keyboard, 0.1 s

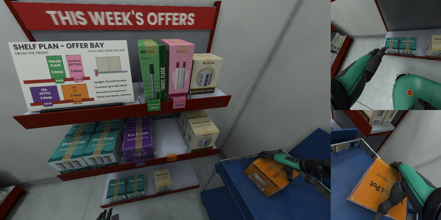R 577 618 275, 1 100 0, -41 0 91, 96, tips 14 -36 107, 20 123 113, 4 122 116, -13 122 112, -28 113 96. L -258 805 67, 32 95 -4, 71 -27 -65, 29, tips 56 -104 75, 26 -143 97, 4 -153 102, -18 -145 97, -40 -123 85. Base. Head 0 36. Camera 1427, 0 61 79, 100 0 0

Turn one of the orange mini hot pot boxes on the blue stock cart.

R> a8 s9 q4 L> x1
